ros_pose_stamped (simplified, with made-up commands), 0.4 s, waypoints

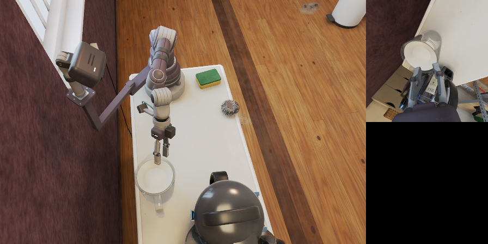R 254 -316 193, 21 -35 -91, -4 93 -37, 27. Camera 487 -529 884, -31 42 -85, 80 60 0
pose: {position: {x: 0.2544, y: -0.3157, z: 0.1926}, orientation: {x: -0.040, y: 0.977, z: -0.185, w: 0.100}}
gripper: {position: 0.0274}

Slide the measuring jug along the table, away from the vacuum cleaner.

pose: {position: {x: 0.2612, y: -0.3011, z: 0.1828}, orientation: {x: 0.126, y: 0.970, z: -0.045, w: 0.205}}
gripper: {position: 0.0178}
